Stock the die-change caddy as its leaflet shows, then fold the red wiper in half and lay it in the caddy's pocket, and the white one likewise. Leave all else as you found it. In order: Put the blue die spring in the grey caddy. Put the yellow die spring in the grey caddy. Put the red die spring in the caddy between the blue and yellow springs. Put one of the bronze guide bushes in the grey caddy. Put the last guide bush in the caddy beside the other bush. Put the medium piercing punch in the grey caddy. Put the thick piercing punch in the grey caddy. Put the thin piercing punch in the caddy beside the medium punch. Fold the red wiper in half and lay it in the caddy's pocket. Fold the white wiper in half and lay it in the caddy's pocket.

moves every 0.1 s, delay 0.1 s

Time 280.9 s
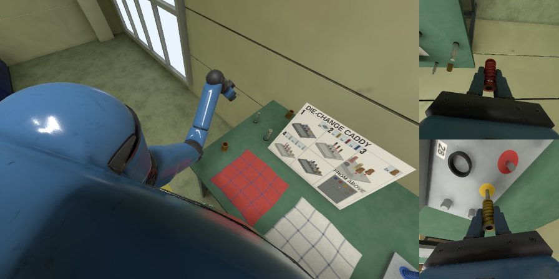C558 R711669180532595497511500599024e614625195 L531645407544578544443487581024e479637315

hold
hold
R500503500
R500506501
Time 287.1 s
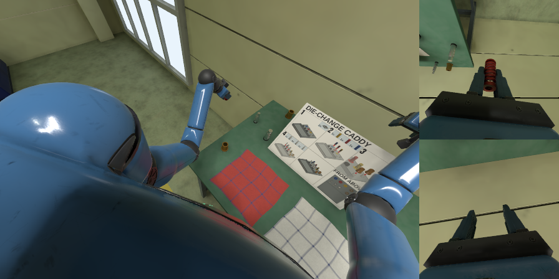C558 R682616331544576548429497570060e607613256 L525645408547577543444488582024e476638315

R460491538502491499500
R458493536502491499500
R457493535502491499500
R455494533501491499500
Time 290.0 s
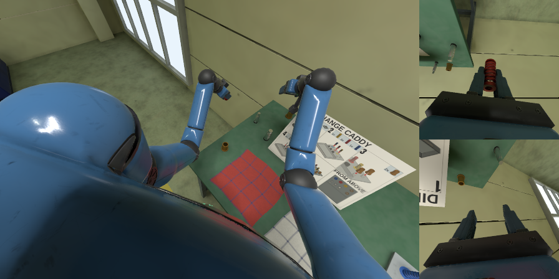C558 R586617380510574566402496520060e567617277 L525645408547577543444488582024e476638315

R447519498496492500500
R448522495496492500500
R449524492495492501500
R452526489495492500500
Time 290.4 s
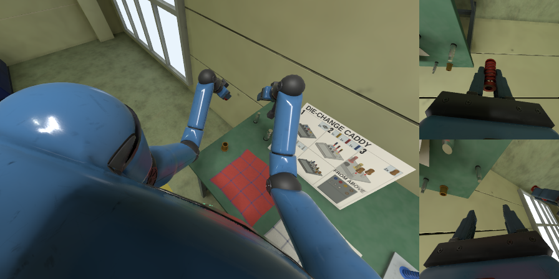C558 R563626379502578562400496508060e557621275 L525645408547577543444488582024e476638315

R454528486494493500500
R457531483494494500500
R459533480493494499500
R462535477493494499500
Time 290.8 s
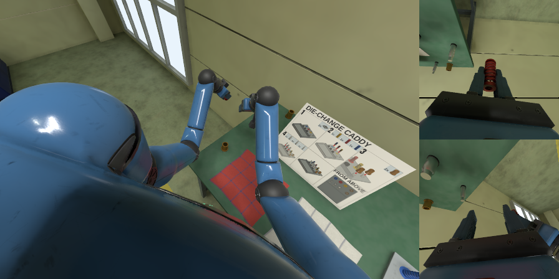C558 R543639373496584555400497498060e549626271 L525645408547577543444488582024e476638315

R466536475492494499500
R470538473492494498500
R472539471492495498500
R476538469491496498500
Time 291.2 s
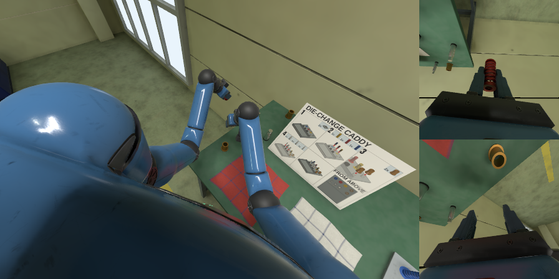C558 R528656362494589544401499490060e543632264 L525645408547577543444488582024e476638315

R480535471492496498500
R487530479494497498500
R493522488
R497511495499499500500
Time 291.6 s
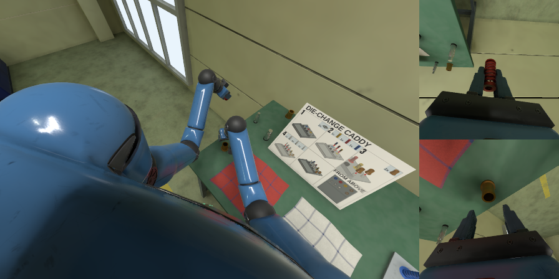C558 R521670352495594535401500485060e540637257 L525644408547577543444488582024e476638316

R499503499
hold
hold
R500509500
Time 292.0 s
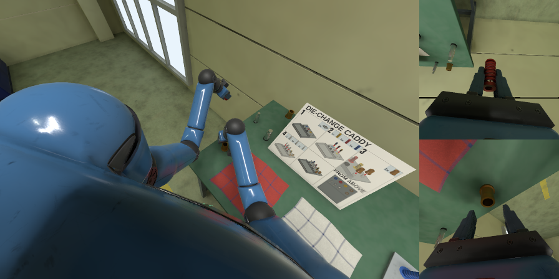C558 R520672351495594534401500484060e539638255 L525645408547577543444488582024e476638315

R500520500
R500526499
R500526500
R500522500
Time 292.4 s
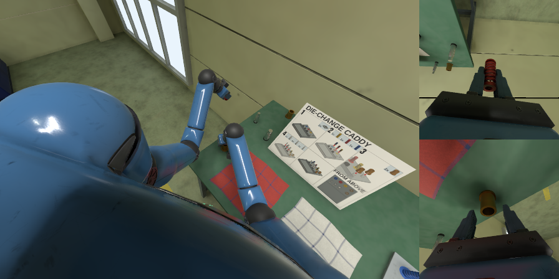C558 R520681351495594534401500484060e540639254 L525645408547577543444488582024e476638315

R500515500
R500507499
hold
hold
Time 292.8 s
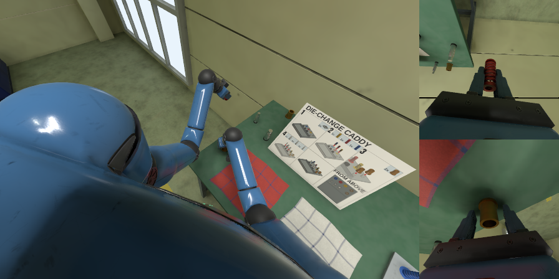C558 R520686351495594534401500484060e540640253 L525645408547577543444488582024e476638315

R500500500499501500460
R500500500499501500460
R500499500500500500460
R500499500501499500460
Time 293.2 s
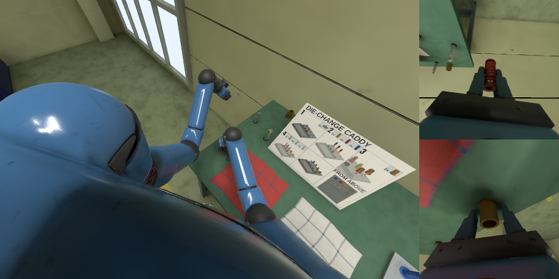C558 R520687351495594533401500485047e540639254 L525645408547577543444488582024e476638315

R500500500500500500460
hold
hold
hold
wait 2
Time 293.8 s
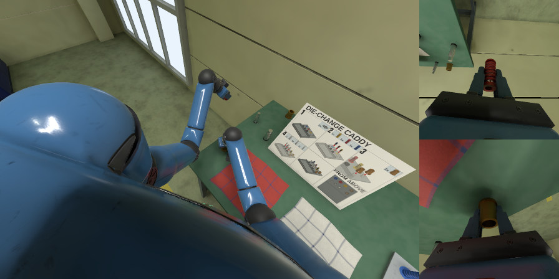C558 R520686351495594534401500485034e540639254 L525644408547577543444488582024e476638315

R501487499 L509501491498499501500
R503476498501500500500 L519504481497499502500
R514474494503503500500 L528505473496498502500
R528480487505507500500 L533506468494498502500
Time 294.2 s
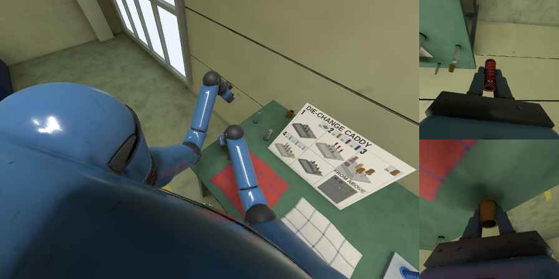C558 R522680350495594535401500485034e540639253 L530646403545579542443490581024e478638313

R538489482506509501500 L535506465493498503500
R542496480507510501500 L536506465494498503500
R545497480507511500500 L535507466494497503500
R545495480507511500500 L534507466494497503500
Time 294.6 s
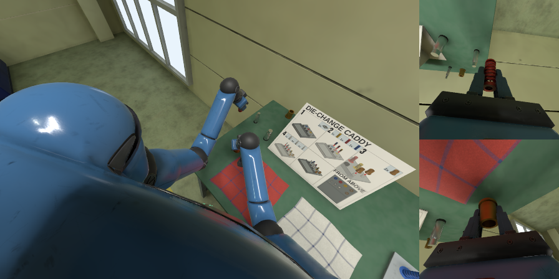C558 R538676343499590544400500499034e545645243 L545649388540584536440495580024e485639309

R545492481507510500500 L534506466493498503500
R545489483506510499500 L533506468493498503500
R546485489504509499500 L528505473495498502500
R546483497502508499500 L520504480497499501500
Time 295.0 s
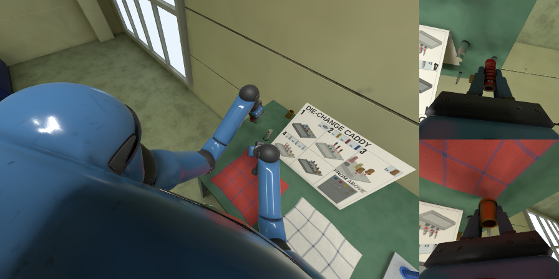C558 R558672335507585552401499515034e550650230 L560652374535589529437500578024e492639305

R544483508500505498500 L510502490
R540484516498503498500 L503500497499500500500
R533488514498503500500
R525492507500503500500
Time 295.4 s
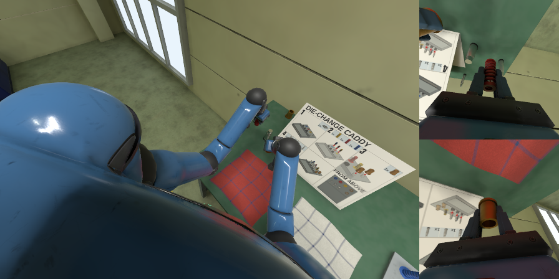C558 R577665339512585551402501522034e555648236 L564653370534590527437501577024e495638303

R514496501
hold
R500499499500500500500
R499499500
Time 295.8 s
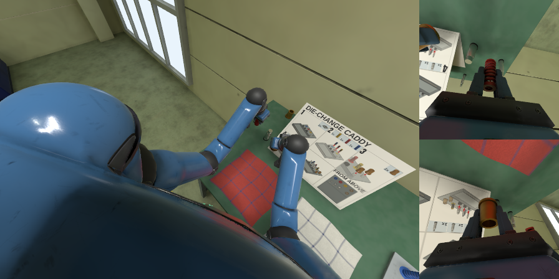C558 R582664340513585551403501524034e557647239 L564653370534590527437501577024e495638303

B500500499
B498495491
B493486476
B487476460
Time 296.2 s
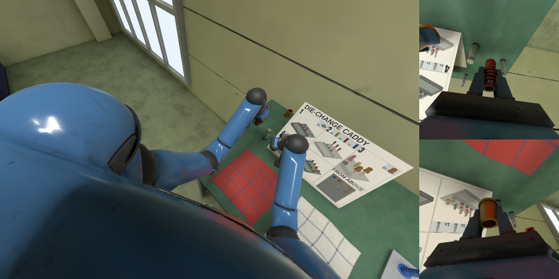C558 R583664339513586550403501524034e558647239 L564653369535590526437502577024e495638302

B482468447
B478462437
B476459432
B477460433
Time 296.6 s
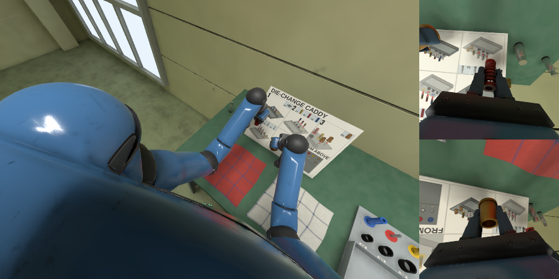C558 R582665340513586550403501524034e555647243 L564653370534590527437501577024e491638305

B479464438
B482470446
B486477459
B492485474
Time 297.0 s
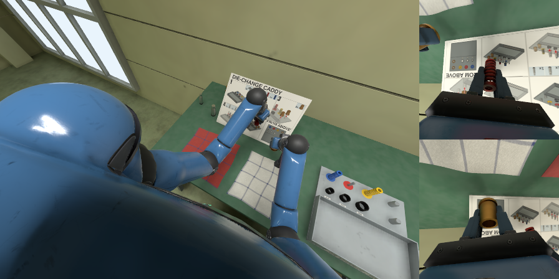C558 R582664340513585551403500524034e556647242 L564653370534590527437500577024e492638305

B498494488
B503495489
B508488477
B512478460
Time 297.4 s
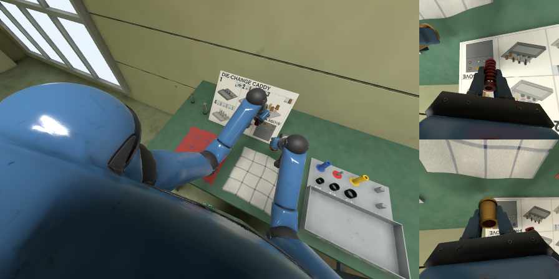C558 R583664340513585550403501524034e558647239 L564653370535590527437501577024e495638303

B515470446
B517464437
B518461432
B518462432
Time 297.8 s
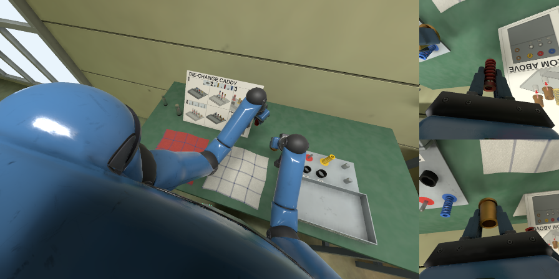C558 R582664340513585550403501524034e554647241 L564653370534590527437501577024e490638303

B516466437
B513472446
B510479458
B507487473
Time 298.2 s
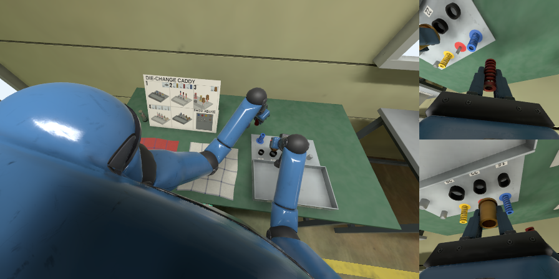C558 R582665340513585550403500524034e555647240 L563653370534590527437501577024e492638303

B503494489
hold
hold
hold
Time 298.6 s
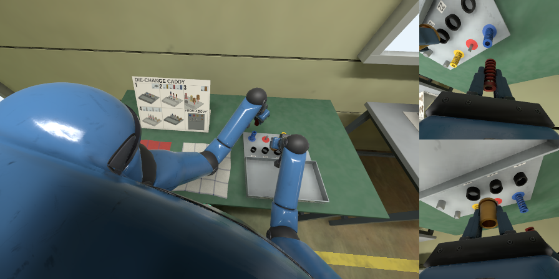C558 R582664340513585550403501524034e557647239 L564653370534590527437501577024e495638303

hold
hold
hold
hold
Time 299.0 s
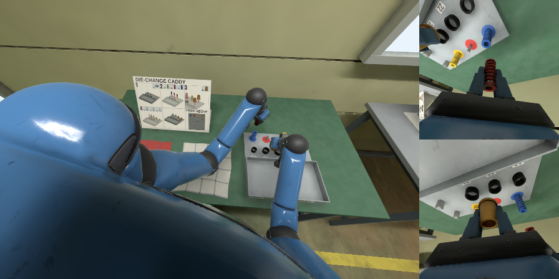C558 R582664340513585550403501524034e557647239 L564653370534590527437501577024e495638303

hold
hold
R514496504499503500500
R530494510497507501500
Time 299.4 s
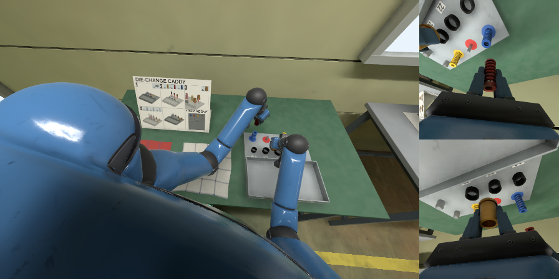C558 R583664340513586550403501524034e558647239 L564653370534590527437501577024e496638303

R541493515495510502500
R547494519495511501500 L502501499
R549495521495511502500 L511504496499500501500
R548496522495511502500 L522508493498500503500
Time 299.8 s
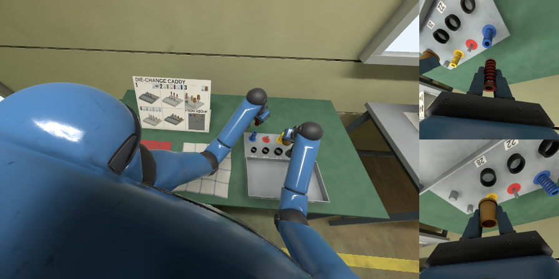C558 R601662347518589542408501538034e565640250 L565653369534590527437501577024e495638303

R547499524495512502500 L533511489498499504500
R545503525495511503500 L538514487497499504500
R537504521497509503500 L533517489497499504500
R527503516498507502500 L524518492498500503500
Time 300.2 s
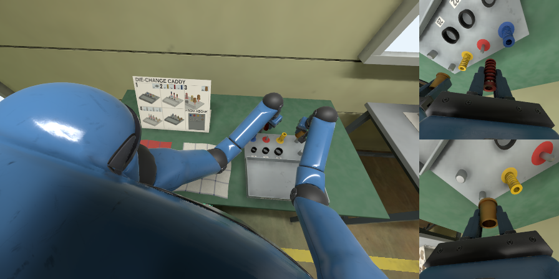C558 R622663357520593531415500553034e576625266 L579659365528593523436500577024e503633303

R514501509 L513517495499500501500
L505516497
L500513498
L499509499
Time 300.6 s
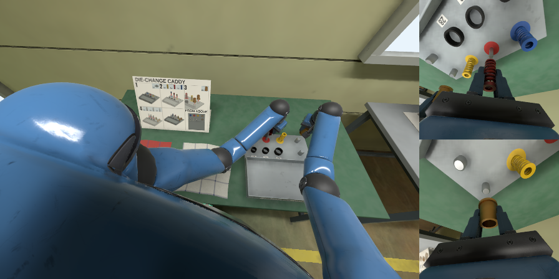C558 R627664361520594529418500557034e581617272 L584667363526594522435500576024e508631303

hold
L500501500
hold
hold
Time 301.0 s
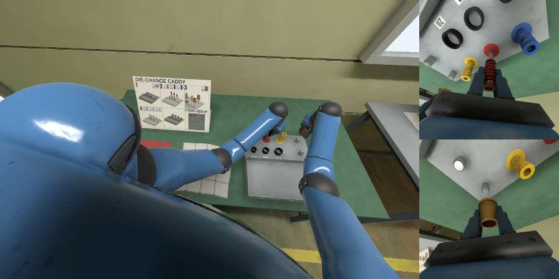C558 R627664361520594529418500557034e581617272 L584669363526594522435500576024e507632303

hold
hold
hold
L499499499
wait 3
L500502499
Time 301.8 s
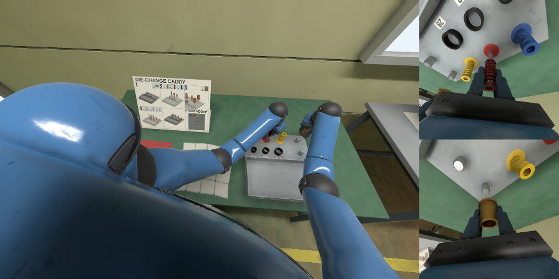C558 R627664361520594529418500557034e581617272 L584669363526594522436500576024e507632302

L500506499
L499508499
L499509500
L500513500
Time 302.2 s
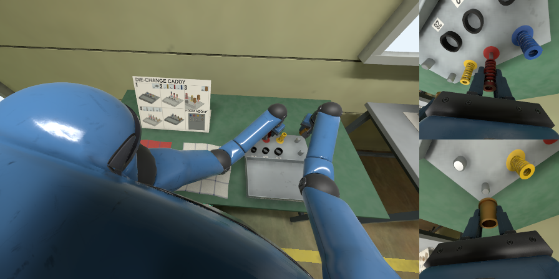C558 R627664361520594529418500557034e581617272 L584672363526594522436500576024e507632302

L499518500
L500518500
L500515499
L499508499
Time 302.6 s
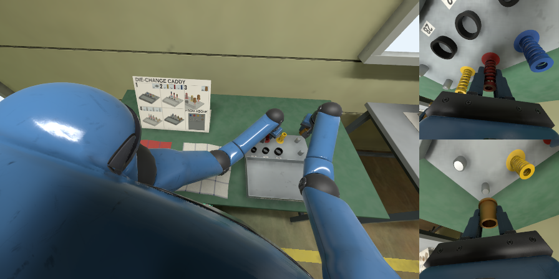C558 R627664361520594529418500557034e581617272 L584680363526594522435500576024e506633302

hold
hold
L500499499
L500500499500500500523
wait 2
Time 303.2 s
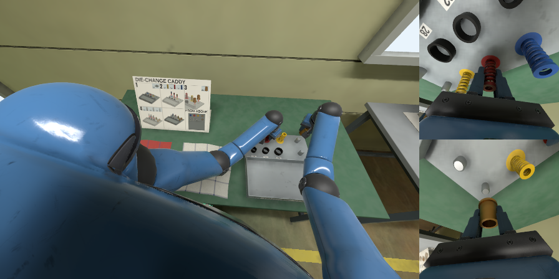C558 R627664361520594529418500557034e581617272 L584681363526594522436500576024e506633301

hold
hold
hold
hold
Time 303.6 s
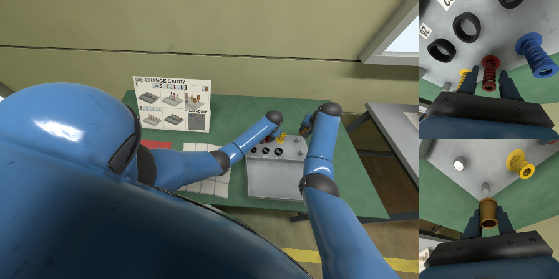C558 R627664361520594529418500557034e581617272 L584681363526594522436500576047e506633301

hold
R500508497500501500500 L499486500
R500516495 L499472500
R500518496 L500464500
R500514499500500500500 L500462500
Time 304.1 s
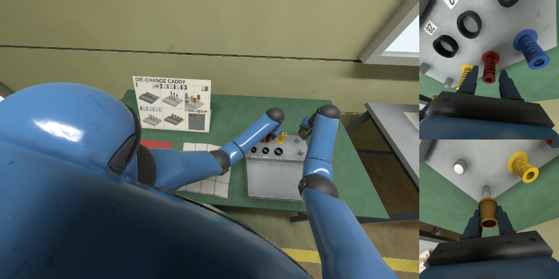C558 R627668360520594529418500557034e581618271 L584676363526594522435500576047e506633302

R500510500 L498465502
R500507500 L497473504500500499500
R500504500 L498484503
hold
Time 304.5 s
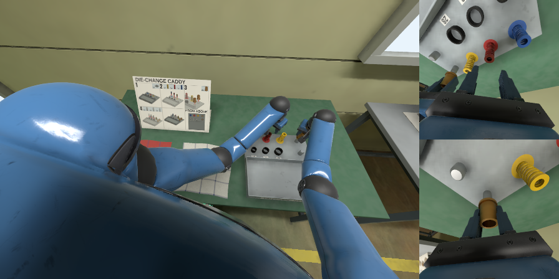C558 R627673360520594529418500557034e581619271 L583661364527594522436501576047e508631304

hold
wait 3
L500500500
hold
hold
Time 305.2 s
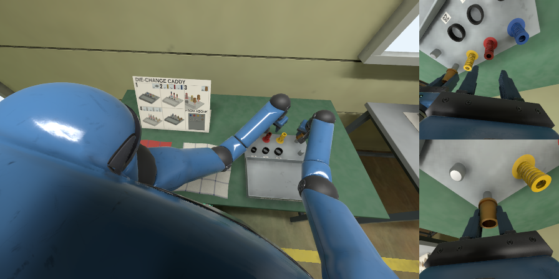C558 R627674360520594529418500557034e581619271 L583660364527594522436501576047e508630304

hold
R499503500
R499507500499500501500
R500510500
R500512500500500500500
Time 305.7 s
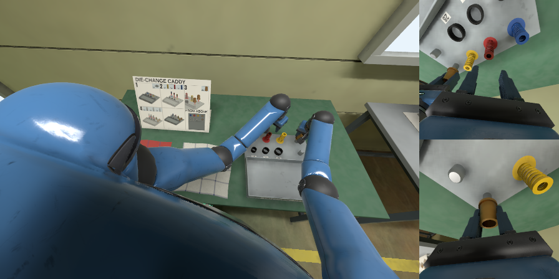C558 R627676360520594528418500557034e581618271 L583660364527594522436501576047e508630304

R499516499
R499517499
R500510499
hold
